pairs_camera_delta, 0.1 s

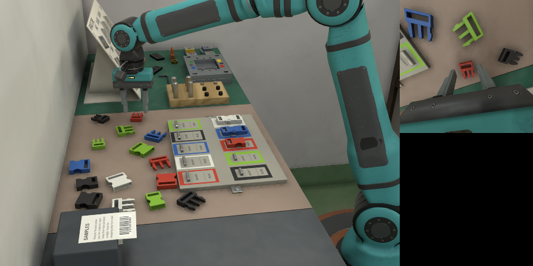R -191 -73 1368, 1 88 47, -100 0 3, 48. Camera 614, -1 -88 -47

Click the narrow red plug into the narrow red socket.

position x=+0 y=+9 z=+3
